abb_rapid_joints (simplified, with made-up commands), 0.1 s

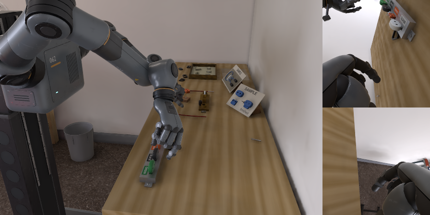R joints 120 52 -123 115 93 -85 112, 520 -199 153, -36 -22 -90, 68 -72 -9, 35, tips 17 11 124, 27 81 125, 6 44 75, -13 40 67. L joints -17 93 -15 121 -29 7 52, 504 278 103, 67 8 -74, -27 95 -15, 38, tips 17 -9 124, 27 -84 125, 6 -43 75, -13 -41 66. Torso joints 613. Base. Camera 683 -889 592, -21 89 -40, 98 22 -2
T_ROB_R: MoveAbsJ [119.8,51.7,-123.4,115.2,93.1,-84.6,111.9], v10, fine, tool0;
T_ROB_R: g_MoveTo 34.6;
T_ROB_R: Set_thumb [16.9,11.3,123.7];
T_ROB_R: Set_index [26.6,81.0,125.3];
T_ROB_R: Set_middle [5.6,43.7,74.8];
T_ROB_R: Set_ring [-13.1,40.2,66.7];
T_ROB_L: MoveAbsJ [-17.3,93.0,-14.8,120.6,-28.9,6.6,51.9], v10, fine, tool0;
T_ROB_L: g_MoveTo 38.4;
T_ROB_L: Set_thumb [16.9,-8.7,123.7];
T_ROB_L: Set_index [26.9,-83.8,124.9];
T_ROB_L: Set_middle [5.6,-43.4,75.1];
T_ROB_L: Set_ring [-13.1,-40.5,66.4];
Set_torso [613.3];
Set_base [0.0,0.0,0.0];

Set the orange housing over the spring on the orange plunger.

T_ROB_R: g_MoveTo 34.8;
T_ROB_R: Set_thumb [17.0,11.1,123.7];
T_ROB_R: Set_index [26.4,81.2,125.3];
T_ROB_R: Set_middle [5.6,43.7,74.1];
T_ROB_R: Set_ring [-13.3,40.1,66.3];
T_ROB_L: MoveAbsJ [-23.6,91.8,-6.8,114.2,-26.0,12.9,50.2], v400, fine, tool0;
T_ROB_L: g_MoveTo 38.8;
T_ROB_L: Set_thumb [16.1,-8.1,123.7];
T_ROB_L: Set_index [26.7,-84.0,124.8];
T_ROB_L: Set_middle [5.6,-43.5,74.8];
T_ROB_L: Set_ring [-13.3,-40.6,66.1];
